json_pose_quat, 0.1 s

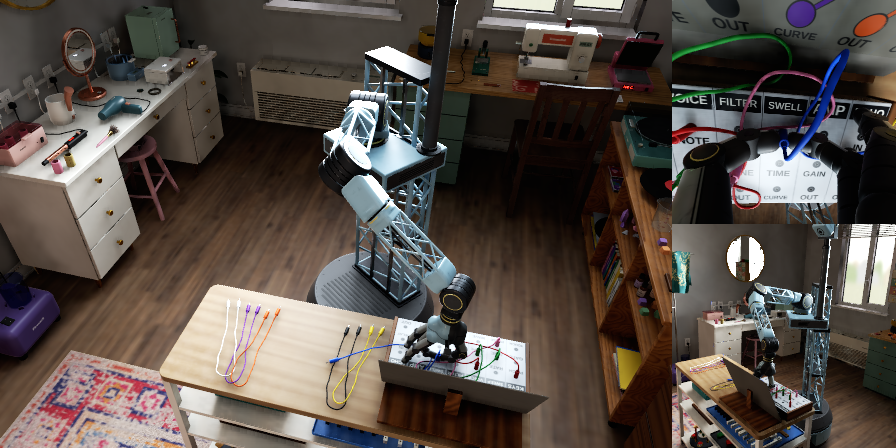R 344 704 63, 8 -2 -100, 65 -76 7, 5, tips 0 -16 157, 30 96 175, 0 13 159, -30 95 176. Base. Camera 1190 1318 1410, -46 -62 -63, -80 60 0
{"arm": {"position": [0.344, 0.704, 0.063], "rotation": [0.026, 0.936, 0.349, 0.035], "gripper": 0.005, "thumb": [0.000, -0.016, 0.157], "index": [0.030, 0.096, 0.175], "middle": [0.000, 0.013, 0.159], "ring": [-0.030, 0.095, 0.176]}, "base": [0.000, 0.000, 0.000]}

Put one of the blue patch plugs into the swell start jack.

{"arm": {"position": [0.345, 0.703, 0.061], "rotation": [0.018, 0.936, 0.350, 0.035], "gripper": 0.010, "thumb": [0.000, -0.022, 0.157], "index": [0.030, 0.118, 0.162], "middle": [0.000, 0.019, 0.159], "ring": [-0.030, 0.115, 0.165]}}
